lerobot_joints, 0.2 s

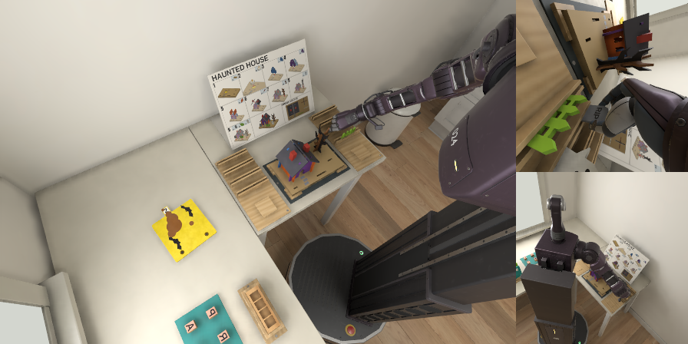R joints -14 44 -21 47 -12 32 0, 276 -445 47, 44 -35 -83, 63 78 0, 17, tips 13 19 104, 12 59 105, 5 38 53, -8 34 48, -18 34 44. Torso joints 927. Base. Camera 362 359 921, 14 -49 -86, -95 -32 3
{"j1.pos": -14.4, "j2.pos": 43.9, "j3.pos": -21.2, "j4.pos": 46.7, "j5.pos": -11.6, "j6.pos": 32.1, "j7.pos": 0.1, "grip.pos": 21, "thumb_x.pos": 12.8, "thumb_y.pos": 18.9, "thumb_z.pos": 104.4, "index_x.pos": 12.5, "index_y.pos": 58.5, "index_z.pos": 105.4, "middle_x.pos": 5.0, "middle_y.pos": 37.8, "middle_z.pos": 53.0, "ring_x.pos": -7.9, "ring_y.pos": 34.1, "ring_z.pos": 48.5, "little_x.pos": -18.0, "little_y.pos": 33.7, "little_z.pos": 43.7, "t1.pos": 927.2, "forward.pos": 0.0, "left.pos": 0.0, "turn_left.pos": 0.0}

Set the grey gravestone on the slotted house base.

{"j1.pos": -22.0, "j2.pos": 48.9, "j3.pos": -18.6, "j4.pos": 60.1, "j5.pos": -9.3, "j6.pos": 25.5, "j7.pos": 2.4, "grip.pos": 2, "thumb_x.pos": 17.9, "thumb_y.pos": 58.2, "thumb_z.pos": 85.6, "index_x.pos": 20.2, "index_y.pos": 18.5, "index_z.pos": 83.4, "middle_x.pos": 5.0, "middle_y.pos": 38.0, "middle_z.pos": 52.6, "ring_x.pos": -8.9, "ring_y.pos": 35.1, "ring_z.pos": 47.5, "little_x.pos": -17.8, "little_y.pos": 33.9, "little_z.pos": 43.5, "t1.pos": 927.2, "forward.pos": 0.0, "left.pos": 0.1, "turn_left.pos": 0.0}
